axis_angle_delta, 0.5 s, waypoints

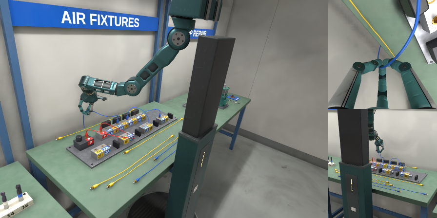R 562 197 129, 23 9 -97, -38 93 -1, 3, tips 0 -10 153, 8 5 153, -9 5 152. Base. Camera -463 875 730, 50 -76 -41, -80 -59 12

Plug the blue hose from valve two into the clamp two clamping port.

position: 0.8 1.7 5.8; rotation: -0.79 -0.47 0.40 2.8; gripper: 0.3; thumb: 0.0 -0.1 0.0; index: 0.0 0.0 0.0; middle: 0.0 0.0 0.0
base: 0.0 0.0 0.0
